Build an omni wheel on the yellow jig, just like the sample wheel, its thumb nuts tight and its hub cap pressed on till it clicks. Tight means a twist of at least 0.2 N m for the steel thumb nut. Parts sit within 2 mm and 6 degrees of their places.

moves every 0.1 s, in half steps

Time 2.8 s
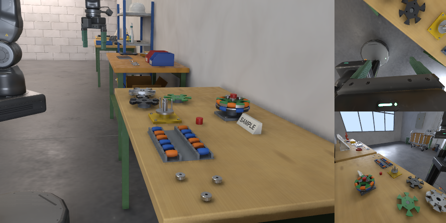C516 R425529594500600500580500441110e341431597

R498500502
B500497500
B499490500
B498480500
R503500497 B496471500
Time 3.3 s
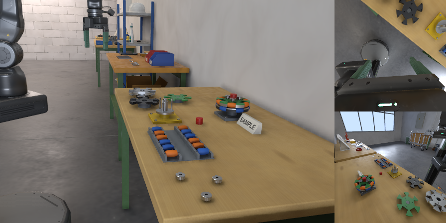C516 R428529590500600500581500441110e344431594

B495462500
B495453500
B494446500
B493441500
B493437500
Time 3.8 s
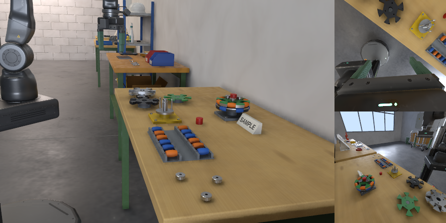C516 R449529571500600500580500441110e363431576

B493434500
B492433499
B492433499
B493434500
B493437500
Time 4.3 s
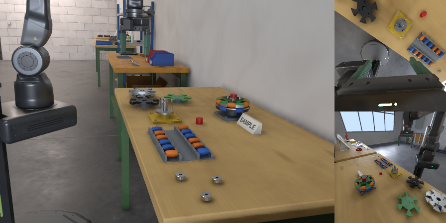C516 R476529546500600500580500441110e390431551

B493441500
B494447500
B495455500
B496463500
B497472500
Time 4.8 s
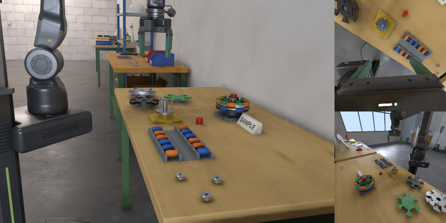C516 R495529528500600500580500441110e410431533

B498481500
B499491500
hold
hold
R497494516500502500486
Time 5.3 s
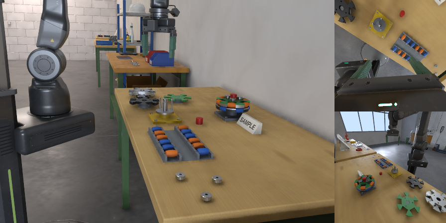C516 R497529527500600500580500440110e413431529

R493494533500504500500
R485508558500506500500
R480528580500508500500
R480540590500510500500
R478546591500512500500
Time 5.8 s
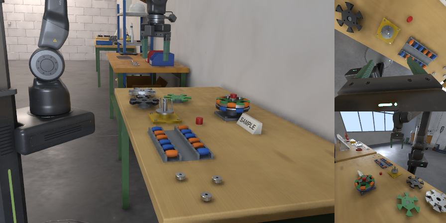C516 R493535545500600499576500435096e413431532

R478550591502512500500
R478554589502512500500
R479554587500512498500
R479556587500512498500
R481556586502512500500
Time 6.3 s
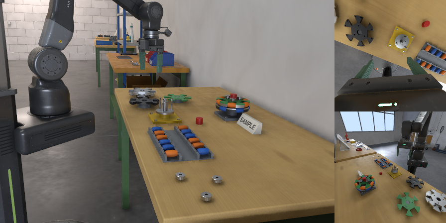C516 R488550570500600499568499426096e420433542

R481558586502512500500
R481560586502512500500
R479562584502512500500
R480562582502512500500
R480564580502512498500
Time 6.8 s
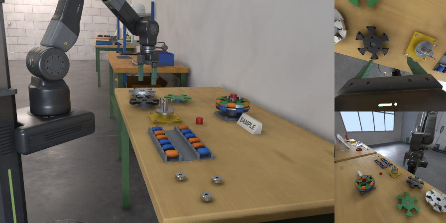C516 R483566592500600499559500419096e429439558

R483566578500512498500
R484564574500510500500
R484560562502508500500
R488552546502508500500
R492540529
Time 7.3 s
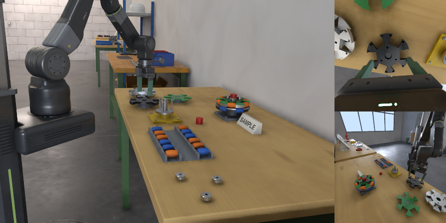C516 R480583609500600499551499414096e435449576

R497530516502504498500
R499516506
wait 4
R498498498
hold
hold
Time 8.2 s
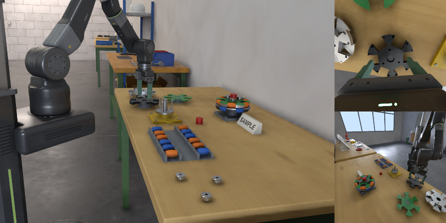C516 R480586611500600500550500414096e436452579

hold
R501512496500498500500
R501524496
R501528496
R498524498
R498516498
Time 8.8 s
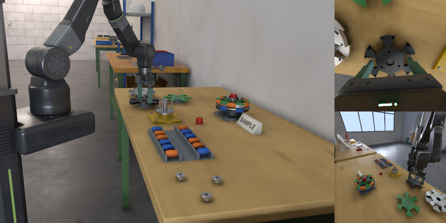C516 R480591610500600500551500414096e438455582

R498508500
R498502500
hold
hold
R500498500500500500475
hold
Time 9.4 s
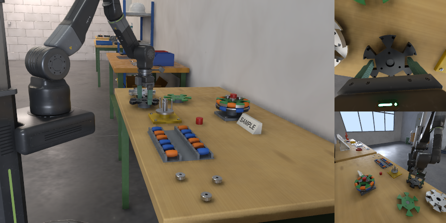C516 R480592610500600500551500414096e439455583

hold
R498500498
hold
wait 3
R498494498
R498488498
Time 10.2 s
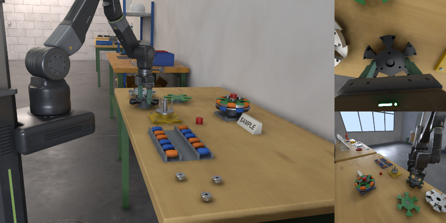C516 R480592610500600500551500414080e439455583

R500480500
R500474498
R502462490500502500500
R509450479500506500500
R522442456500510500500
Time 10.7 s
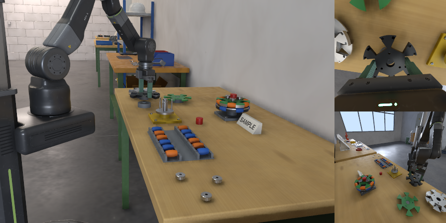C516 R482583607500600500549500413080e436450577

R534442432500512500500
R541446417500514500500
R545454409500516500500
R545464406500516500500
R546472404498516500500
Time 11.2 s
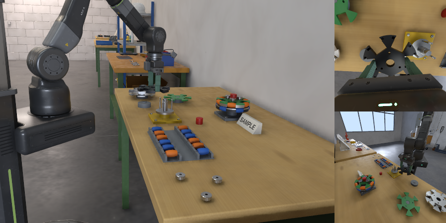C516 R493571584500600501536501407080e437443560

R548478404498514500500
R547486406498514500500
R541496417500512500500
R534508430500510498500
R523516454498508498500
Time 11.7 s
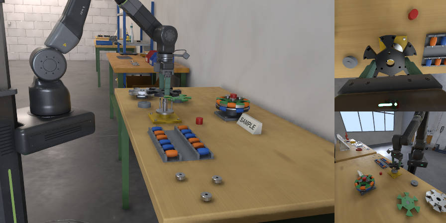C516 R504570561500600501525500403080e442442550

R510520475498506500500
R502512492
R498502498
hold
R498498500
hold
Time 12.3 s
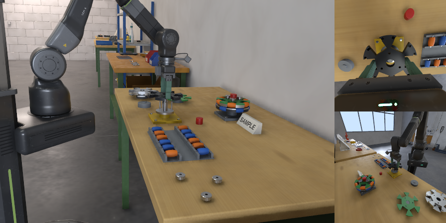C516 R505573560500600500523500403080e446444550

R498502500
R498508500500498500500
R498512500
R498512500
R498512500500496498500
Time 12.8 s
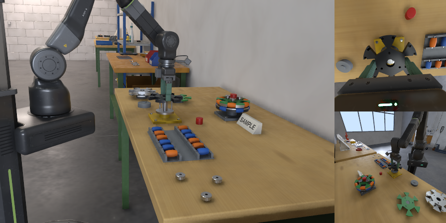C516 R505575560500600500524500403080e447445550

R498512500500494500500
R498508500
R498508500
R498506500500504498500
R498506500500508498500
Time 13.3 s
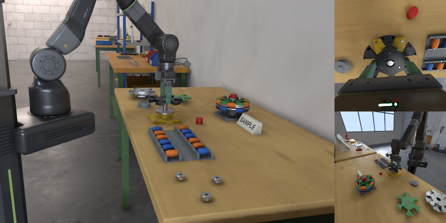C516 R505578560500600500525500403080e449446551

R498506500500504500500
R498504500500496500500
hold
R498496500500500500500
R498496500500502500500
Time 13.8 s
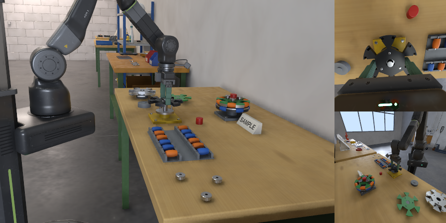C516 R505579560500600500524500403080e450447552

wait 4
R496496499
hold
hold
hold
R498508500
R498518500
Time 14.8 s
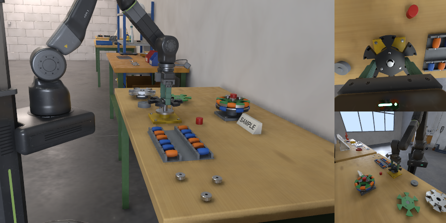C516 R505580560500600500524500403080e450447552

R498524500
R496524499
R496522499
R498516500
R498510500
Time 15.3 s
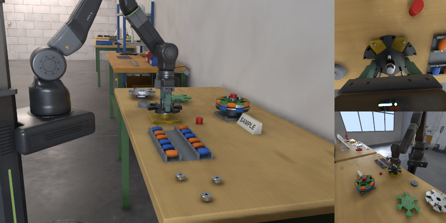C516 R505587560500600500524500403080e455450554

R498504500
R496500499
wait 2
R498500500500500500514
R498500500500500500510
hold
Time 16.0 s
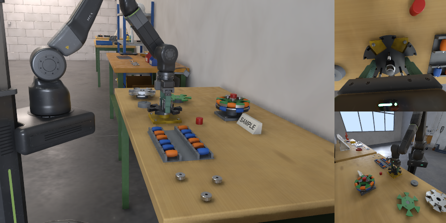C516 R505588560500600500524500403080e455451554

hold
hold
hold
hold
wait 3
R498492500
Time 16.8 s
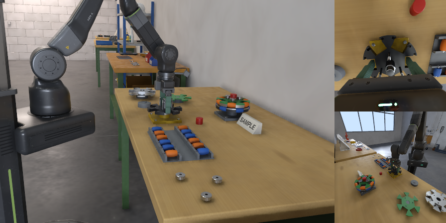C516 R505588560500600500524500403090e455451554

R498484500
R496476499
R496468499
R498454500
R497442493500500500460
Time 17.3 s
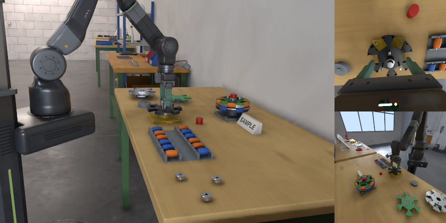C516 R505579560500600500524500403090e450447552

R493434468500500500460
R489436440500500500460
R484464417
R483496402500500500460
R483522400500500500474
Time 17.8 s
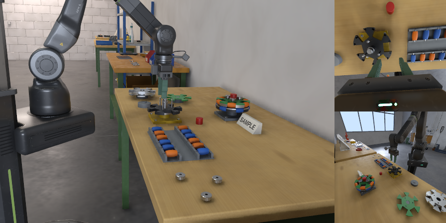C516 R502570540500600501524501403050e442440541

R485536402
R485548409
R486554415
R488556432
R491552449
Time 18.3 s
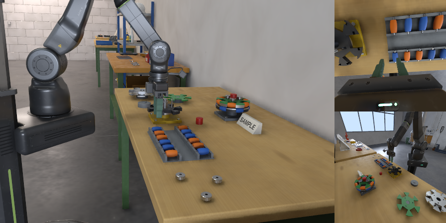C516 R498584518500600501524501403035e451445531

R492542470
R495530485498502500500
R497516495
hold
R498500500
hold
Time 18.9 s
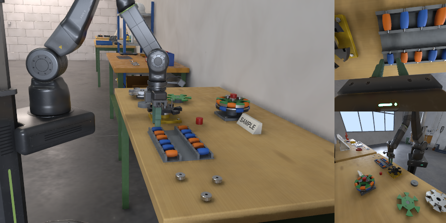C516 R498589514500600500523500403035e458448529

hold
hold
R500498502
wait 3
R500512500
R500522498
R498524498
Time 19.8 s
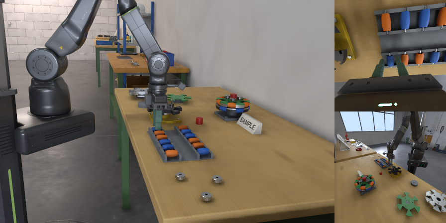C516 R498592514500600500523500403035e460450529

R498518500
R498512502
R498508502
hold
hold
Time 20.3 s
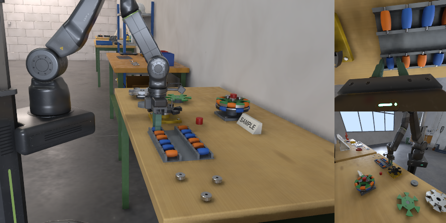C516 R498595514500600500523500403035e463452529

R498498500500500500482
hold
hold
hold
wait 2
R498492502500500500495
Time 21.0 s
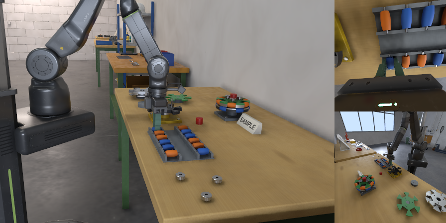C516 R498595514500600500523500403021e463452529

R498484502
R498470502
R499460506
R500448529
R502442556
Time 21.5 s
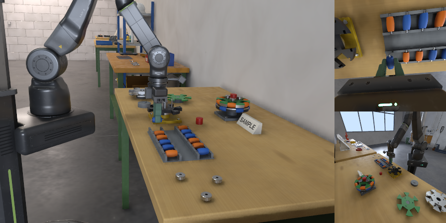C516 R498585518500600500523500403021e455447530

R502442576
R504448585
R503454589
R502458593
R502464595
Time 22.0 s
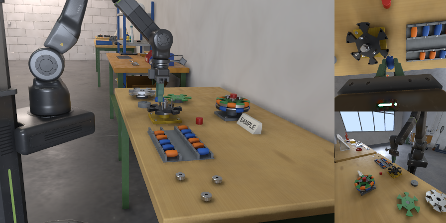C516 R500572542500600500523499403021e443441540

R503470597
R503478597
R503490599
R502512595
R502532584
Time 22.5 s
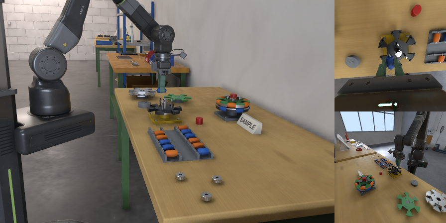C516 R501570568500600499523499403021e441442551

R501548560
R500552535
R499546514
R499532504
R498516500500498500500
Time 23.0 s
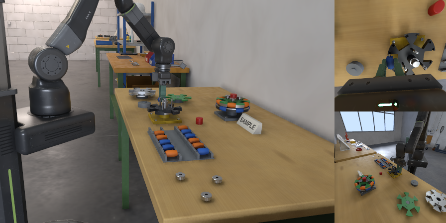C516 R501582575500600500523500403021e448449560

hold
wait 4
R497498497
hold
hold
hold
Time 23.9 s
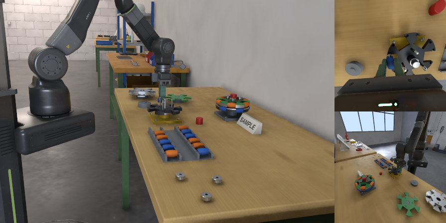C516 R501582575500600500524500403021e449449560

R496506499
R496514501500502498500
R498518502
R498516500
R498512500
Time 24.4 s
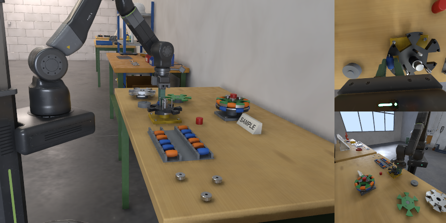C516 R501586575500600500523500403021e450451562

R498508500500500500515
R498504500500500500505
hold
hold
hold
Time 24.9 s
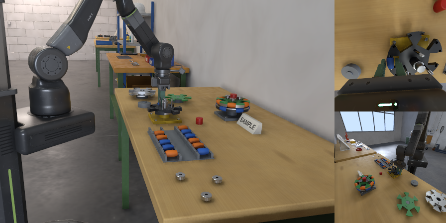C516 R501587575500600500523500403026e451451562

hold
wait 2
R498492500
R498484500
R498476500
R498470500
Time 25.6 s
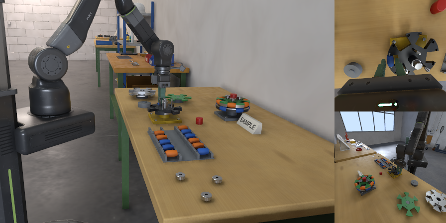C516 R501584575500600500523500403026e450450561

R498456500
R499444494500500500508
R509444467
R520452439
R529470416
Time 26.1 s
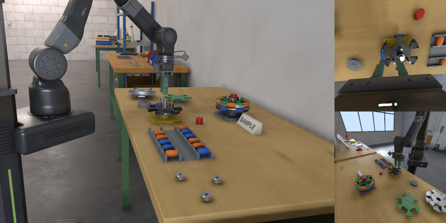C516 R504571566500600500523500403034e443444553

R533490405
R536504403
R534510403
R534514403
R534518403
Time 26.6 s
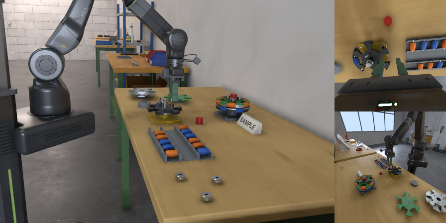C516 R514573540500600500523500403034e450445542

R533522405
R533526407
R530532410
R529538416
R524542429
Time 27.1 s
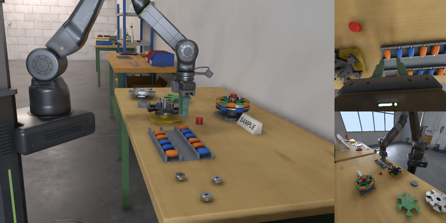C516 R523582515500600500523500403034e462452530

R518542447
R511534470
R503528486
R499516494
hold
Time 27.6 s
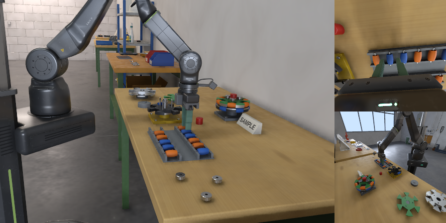C516 R525589509500600500523500403034e470458526

hold
hold
R498498502
hold
R497498503
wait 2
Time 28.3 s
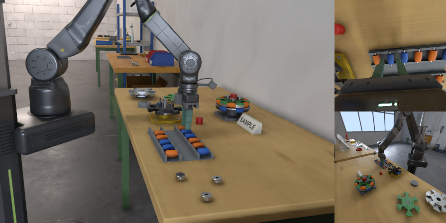C516 R525589510500600500523500403034e470458526

hold
R500510498
R500520498
R498524500
R498520500
R498512500
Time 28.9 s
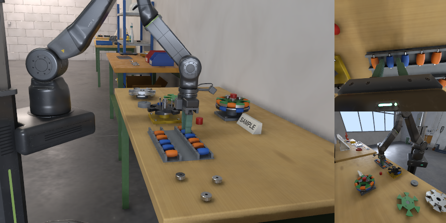C516 R525594509500600500523500403034e473461526

R498506500
hold
R498500502
R498500502500500500482
hold
hold
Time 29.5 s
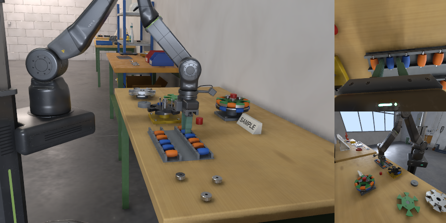C516 R525595509500600500523500403034e473461526

hold
hold
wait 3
R498492500
R498482500
R498470502
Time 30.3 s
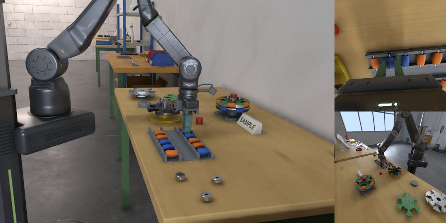C516 R525594509500600500523500403021e472460526

R496458507500504500500
R495448532500516500500
R489442557500528500500
R488442575500534500500
R486446583500538500500
